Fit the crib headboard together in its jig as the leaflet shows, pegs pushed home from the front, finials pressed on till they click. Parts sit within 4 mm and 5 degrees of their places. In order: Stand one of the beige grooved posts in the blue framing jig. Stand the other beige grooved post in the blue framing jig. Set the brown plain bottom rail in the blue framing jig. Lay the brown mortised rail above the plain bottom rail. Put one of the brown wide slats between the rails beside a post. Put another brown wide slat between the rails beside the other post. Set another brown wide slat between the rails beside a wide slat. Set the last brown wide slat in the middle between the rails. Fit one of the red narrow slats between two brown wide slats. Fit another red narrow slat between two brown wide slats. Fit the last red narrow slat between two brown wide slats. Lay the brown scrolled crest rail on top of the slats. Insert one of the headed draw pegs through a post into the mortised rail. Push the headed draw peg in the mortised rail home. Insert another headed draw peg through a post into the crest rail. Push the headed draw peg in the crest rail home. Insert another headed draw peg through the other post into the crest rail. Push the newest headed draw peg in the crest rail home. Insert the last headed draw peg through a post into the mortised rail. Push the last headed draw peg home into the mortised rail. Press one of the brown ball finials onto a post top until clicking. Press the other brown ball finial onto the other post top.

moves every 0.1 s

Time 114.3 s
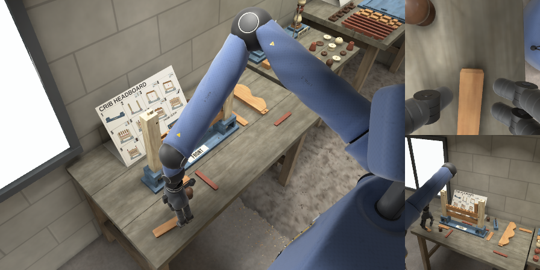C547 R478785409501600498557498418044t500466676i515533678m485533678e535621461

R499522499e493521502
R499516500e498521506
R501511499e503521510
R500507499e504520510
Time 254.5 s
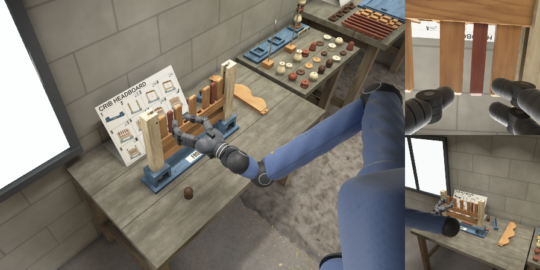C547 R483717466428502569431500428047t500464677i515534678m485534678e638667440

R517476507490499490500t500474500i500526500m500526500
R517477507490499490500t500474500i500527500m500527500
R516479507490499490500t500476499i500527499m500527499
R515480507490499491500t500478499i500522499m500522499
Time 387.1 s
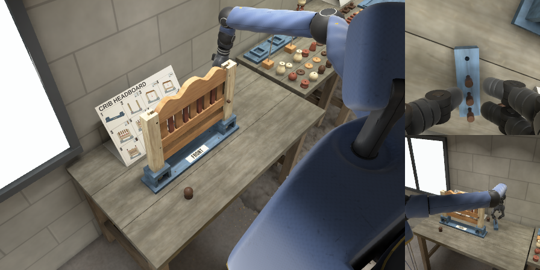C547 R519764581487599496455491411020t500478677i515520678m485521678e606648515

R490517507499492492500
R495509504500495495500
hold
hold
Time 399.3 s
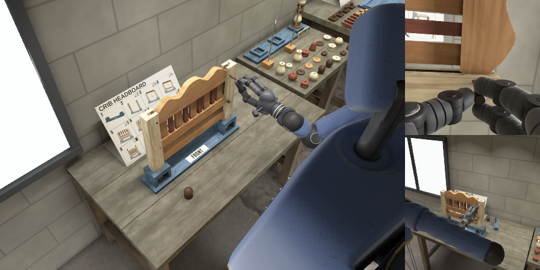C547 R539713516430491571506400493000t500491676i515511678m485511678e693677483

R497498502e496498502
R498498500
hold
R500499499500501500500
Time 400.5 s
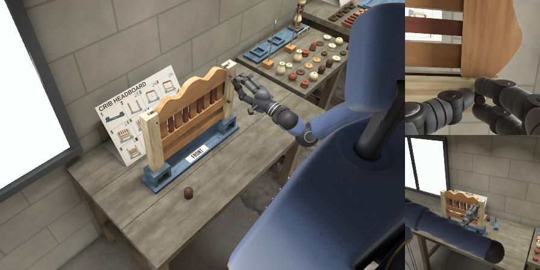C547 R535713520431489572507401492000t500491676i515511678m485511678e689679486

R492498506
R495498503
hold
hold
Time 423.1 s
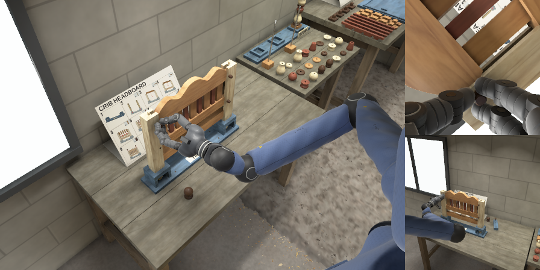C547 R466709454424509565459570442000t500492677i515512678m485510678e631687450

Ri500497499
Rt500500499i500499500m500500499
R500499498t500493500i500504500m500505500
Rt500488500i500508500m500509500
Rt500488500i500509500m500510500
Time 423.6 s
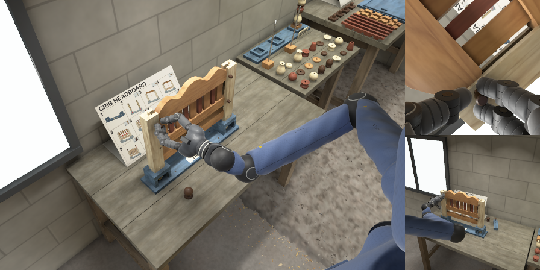C547 R466709454424509564459570442007t500485676i515515678m485514678e631687450

Ri500507500m500509500
Rt500497500i500503500m500504500
Rm500501500
R500499497
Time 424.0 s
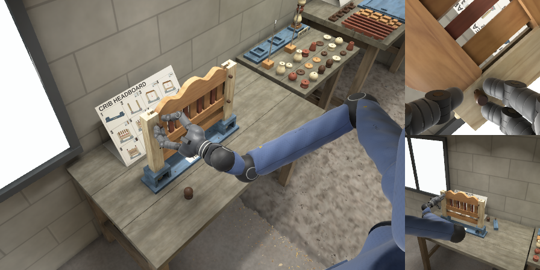C547 R466709454424509564459570442021t500478676i515521678m485521678e631687450

R505499492
R511499485
R511501482
R506506483
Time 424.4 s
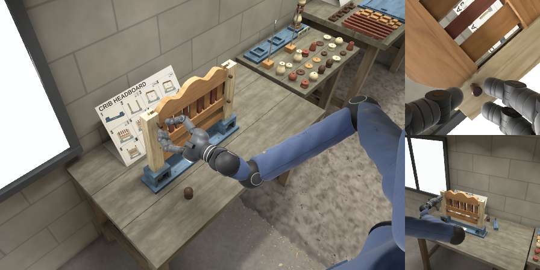C547 R470710449424509564459570442021t500478676i515521678m485521678e633689449

R496510485
R489513488e484514497
R487510496e486507499
R488504504e492499501
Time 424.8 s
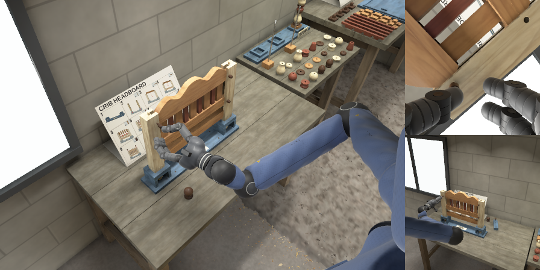C547 R466715446424509564459570442021t500478676i515521678m485521678e627695448

R490499508e497494503
R492498506
R496498503
R498498500
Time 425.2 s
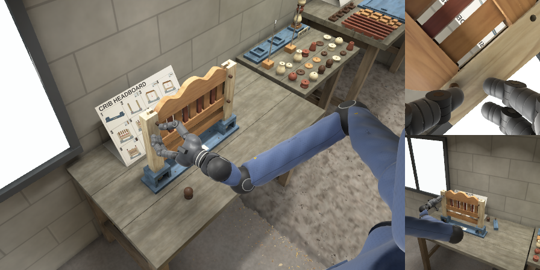C547 R464714449424509565458570442020t500479676i515521678m485521678e626694448

hold
hold
R500499498
R501499497t500498501
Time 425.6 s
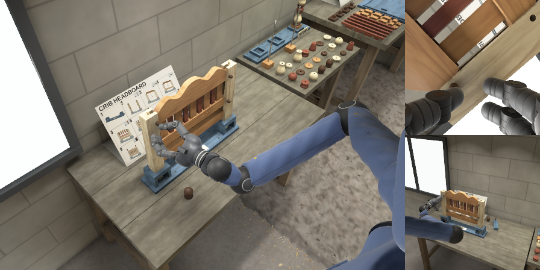C547 R464714449424509565459570442020t500479676i515521678m485521678e626694448

R502499496
R503499494
R508499490
R514498486t500501500
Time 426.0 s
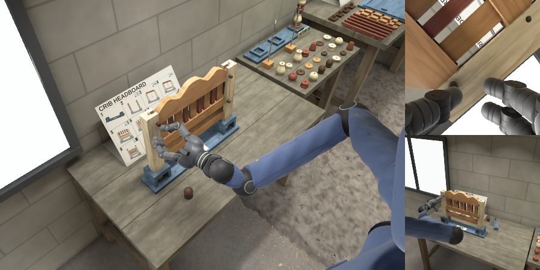C547 R466715446424509564459570442021t500477677i515521678m485521678e627695448

R520494488
R525488496499500499500e527485501
R532480509496500498500e543463505
R538472522495500497500e559445505
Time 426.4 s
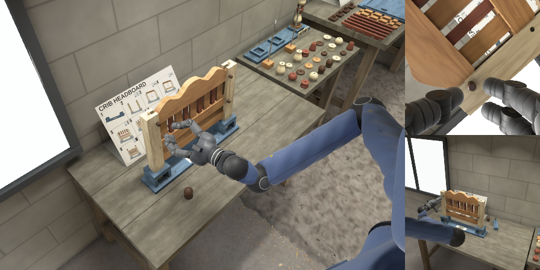C547 R478709448424512564460569440020t500478677i515521678m485521678e637690448

R540468528494500497500e568435501
R540468528494500497500e569435494
R539469527494500496500e567436488
R539470527494499496500e565439482
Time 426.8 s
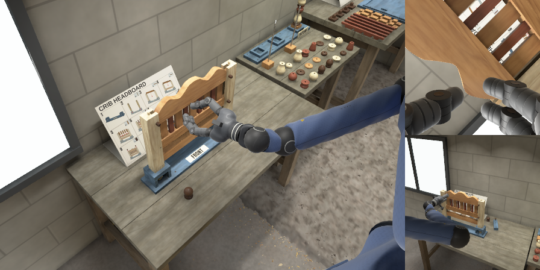C547 R494697460425520564462566435020t500478677i515521678m485521678e663665447

R541469528494499496500e562445477
R545466531493500496500e558450473
R546465532493500495500
R545466531493500495500
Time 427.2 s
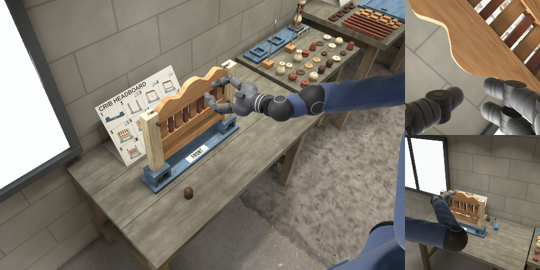C547 R512684473427529561466562430020t500478677i515521678m485521678e686646438

R539470528493500496500
R529477521495500497500
R519485514497500497500
R508492505
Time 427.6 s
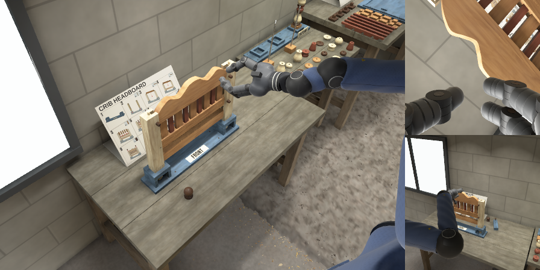C547 R524676482428536559468559426020t500478677i515521678m485521678e697640430

R502497500499500499500
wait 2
R499498498
hold
R498498498
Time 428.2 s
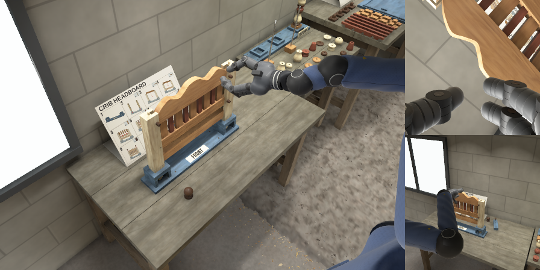C547 R524676482428536559468558425020t500478677i515521678m485521678e697639429

hold
hold
hold
B501500500
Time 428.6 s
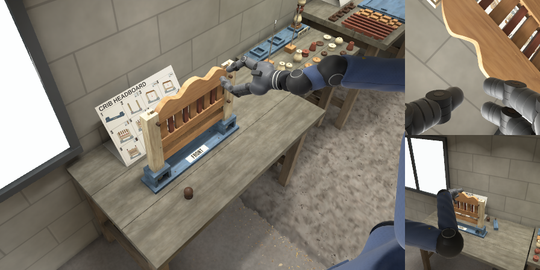C547 R523676482428536559468558425020t500478677i515521678m485521678e697639430

R499498498 B506499500
R499498499 B515498500
B525496500
B535494500
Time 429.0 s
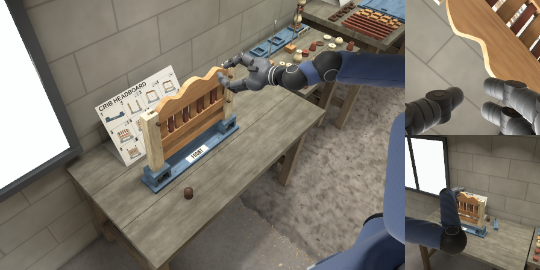C547 R520675488428536559468559425020t500478677i515521678m485521678e694639435

B542493500
B548492500
B552491500
B555491500
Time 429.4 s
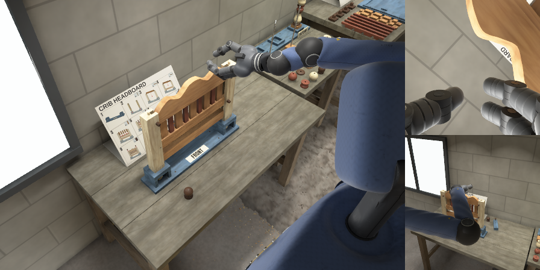C547 R512676505428536559468558425020t500478677i515521678m485521678e686639453

B555491500
B553491500
B549492500
B543493500
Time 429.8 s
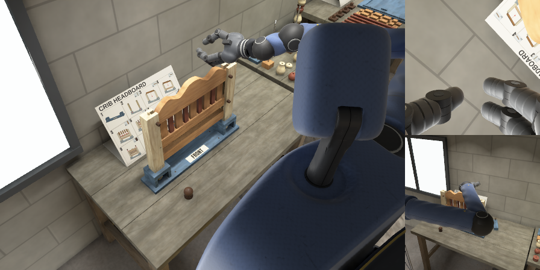C547 R502676527428536559468558425020t500478677i515521678m485521678e677639472

B536494500
B527495500
B518497500
hold
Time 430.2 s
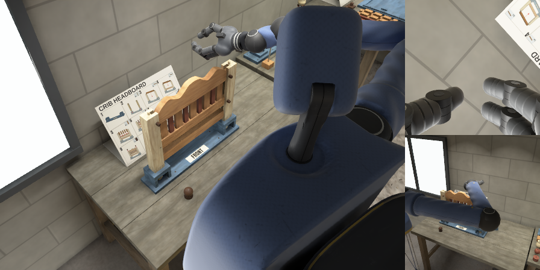C547 R498676536428536559468558425020t500478677i515521678m485521678e672639483

hold
hold
hold
hold
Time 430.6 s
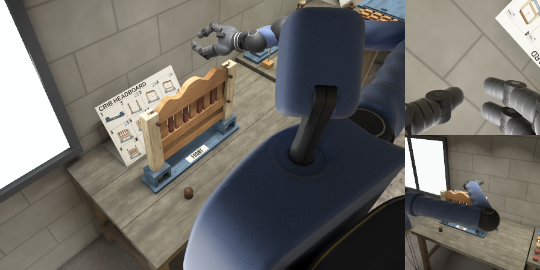C547 R498675536428536559468559425020t500478677i515521678m485521678e671639484

R500505511
R502509522
R504516535
R504523541499500498500
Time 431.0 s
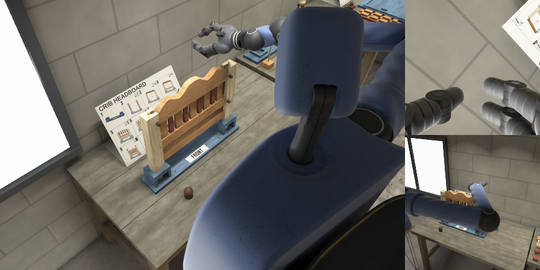C547 R498681547428537559469558425020t500478677i515521678m485521678e671641484

R503533542494501495500
R502542539489503492500
R500548533485504489500e470497521
R500551529483505486500e463494526
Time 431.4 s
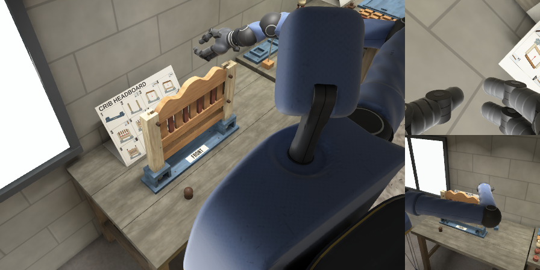C547 R499700563435555553473549417020t500478677i515521678m485521678e663642490

R499551526482506485500e457496529
R499554524481507484500
R499555523481507484500
R499555522480507484500e437499529
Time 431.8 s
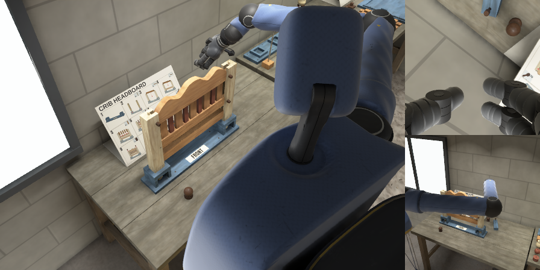C547 R499725574454579540474531409020t500478677i515521678m485521678e643641501

R499555521480507484500
R498554521480506483500
R498553519481506484500
R498548518483506485500
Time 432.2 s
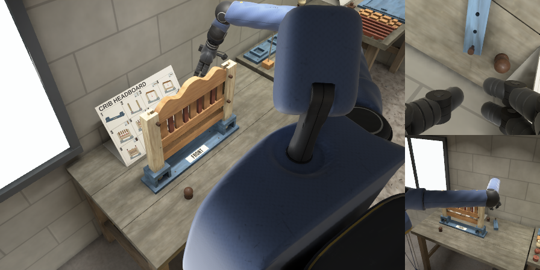C547 R499748582476595518471511405020t500478677i515521678m485521678e615643511

R499544516485505487500
R498538513487504488500e422513508
R499534512488504489500e417515505
R498528511490503491500e420517500
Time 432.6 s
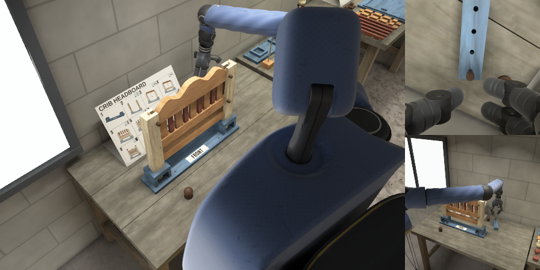C547 R499765588492600499466497406020t500478677i515521678m485521678e585648514

R498523508492503493500e425516497
R500514504496502495500e448512496
R500503501
hold
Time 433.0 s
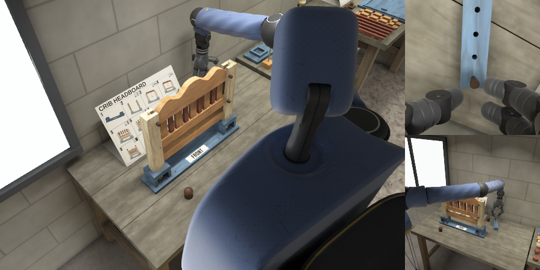C547 R499770590497600494464493407020t500478677i515521678m485521678e567651513

hold
R499508498
R499518498
R500522498
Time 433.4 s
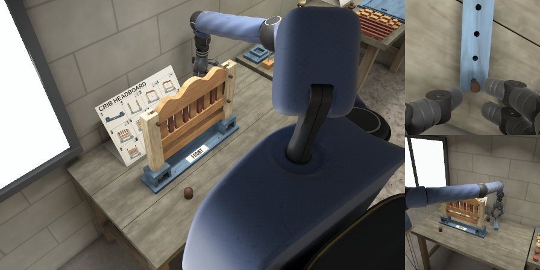C547 R499775590498600494464494407020t500478677i515521678m485521678e565654512

R500518498
R500514498
R500509498
R501504498
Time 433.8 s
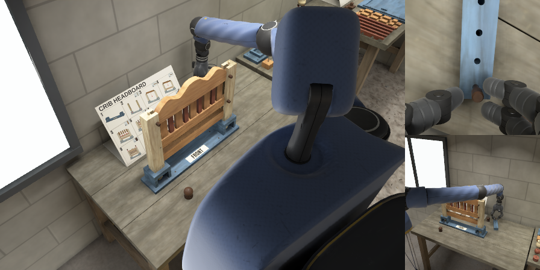C547 R499781590498600494464494407020t500478677i515521678m485521678e563658511

R501501498
hold
hold
Rt500505500i500496501m500497501
Ri500496501m500496501
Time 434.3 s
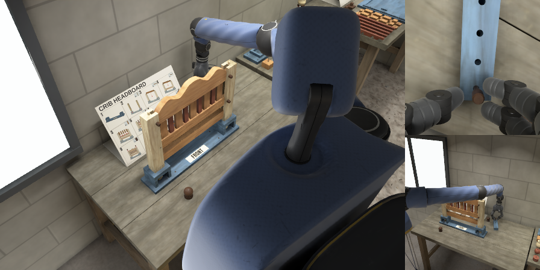C547 R499782590498600494464494407019t500479677i515520678m485521678e563658511

Rt500506500i500495500m500496500
Rt500506500i500493500m500494500
Rt500506500i500494500m500494500
Rt500506500i500494500m500495500
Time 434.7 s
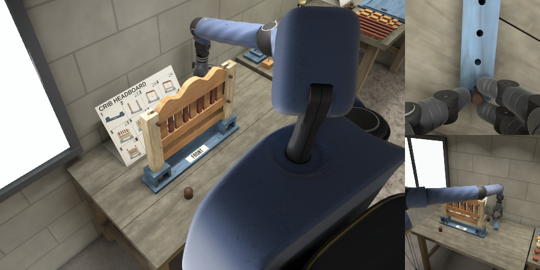C547 R499782590498600494464494407004t500487677i515513679m485515678e563658511

R500496498t500505500i500493500m500494500
R500490498t500500499i500494499m500494499
R500482498t500502499i500497499m500498499
R500478498t500505498i500497498m500498498
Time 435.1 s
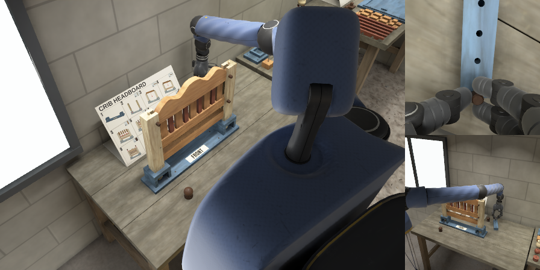C547 R499779590498600494464494407000t500488677i515509679m485511679e564656512

R500476498
R500476497
R500476497
R501470494501499501500
